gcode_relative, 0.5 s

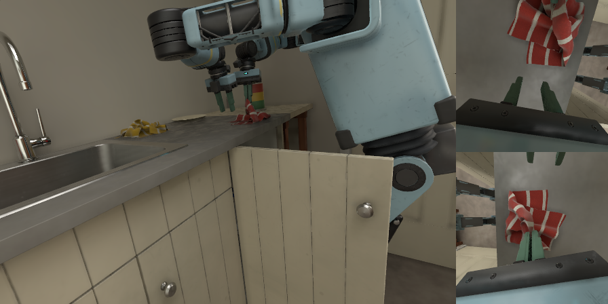R 420 -82 998, -6 22 -97, 97 25 0, 3. L 438 63 984, -2 -21 -98, -100 9 0, 38. Base. Camera -70 836 1064, 54 -80 -26, -84 -53 -12

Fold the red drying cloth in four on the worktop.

T1 G91 G1 X-8.6 Y-6.0 Z4.0 A1.0 B0.6 C-8.8 S4.7
T2 G91 G1 X-4.0 Y-11.1 Z-5.4
